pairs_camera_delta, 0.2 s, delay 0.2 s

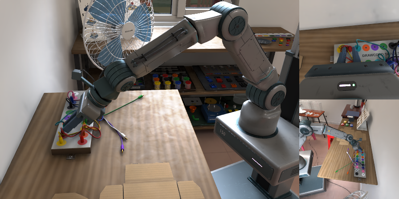R -240 77 823, -72 63 29, -10 -51 86, 19. Camera 545, 2 -87 -50

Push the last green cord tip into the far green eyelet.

position x=+52 y=-55 z=+31 rotation rx=+9.0 ry=+2.3 rz=-16.4
